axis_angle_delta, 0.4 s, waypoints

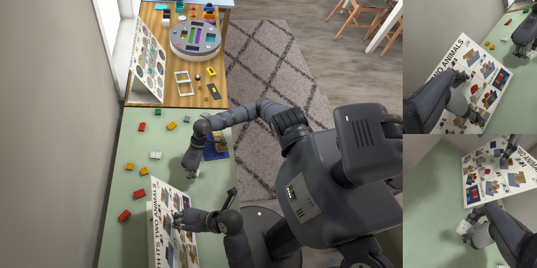R 353 -311 67, 1 0 -100, 55 84 0, 26, tips 15 26 124, 24 67 125, 6 68 125, -10 40 59, -21 39 54. L 421 -60 202, 0 0 -100, -82 57 0, 96, tips 15 12 123, 21 -106 124, 4 -106 125, -13 -107 122, -28 -104 102. Base. Camera 533 179 1159, -20 -52 -83, -96 25 8

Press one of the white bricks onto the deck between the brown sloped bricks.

right position: -6.9 -5.9 4.3; rotation: -0.03 0.02 1.00 13.2; gripper: 1.2; thumb: 0.2 1.9 -0.5; index: -0.1 -1.0 -0.2; middle: -0.1 -0.9 -0.3; ring: 0.0 0.1 -0.3; little: 0.0 0.2 -0.3
left position: 0.0 0.0 0.0
base: 0.0 0.0 0.0
